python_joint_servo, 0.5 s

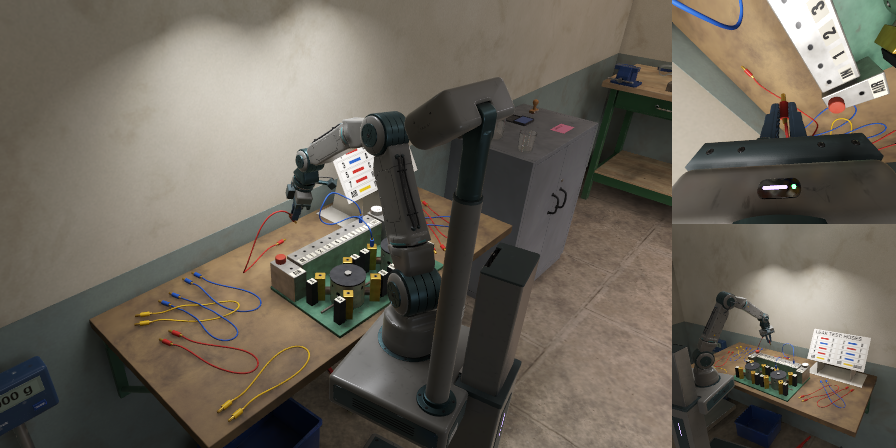R joints 36 24 14 103 -2 36 -68, 575 -215 223, 31 -4 -95, -67 70 -25, 12. Torso joints 583. Base. Camera -320 988 1094, 45 -73 -52, -85 -53 1
arm.servo_j([0.631, 0.427, 0.253, 1.798, -0.028, 0.620, -1.184])
arm.gripper.move(0.012)
torso.move(0.583)
base.move(0.000, 0.000, 0.000)

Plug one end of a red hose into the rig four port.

arm.servo_j([1.077, 0.397, 0.418, 2.024, 0.527, 0.418, -1.351])
arm.gripper.move(0.000)
